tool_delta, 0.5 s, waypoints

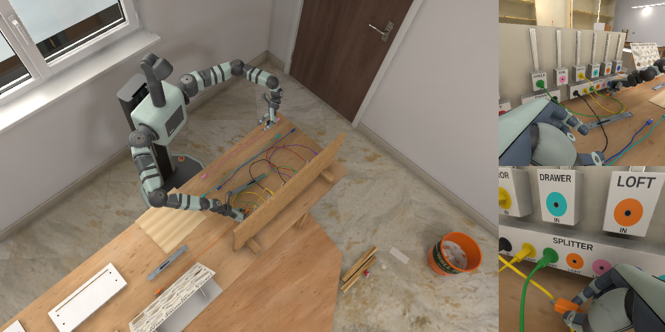R 64 1860 730, 51 72 47, 65 3 -76, 2, tips 13 28 104, 13 49 105, 5 37 60, -8 34 54. L 150 1691 1178, -68 62 -39, -50 0 87, 15, tips 13 -20 104, 12 -59 105, 5 -37 62, -8 -34 55. Base. Camera 1892, 4 88 48, 100 -5 0

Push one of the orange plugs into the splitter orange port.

R525487481488526557499t501508498i501493498m500500496r500500498 L500501500500500500501t500500501i500500500m500500500r500500500 B500500500
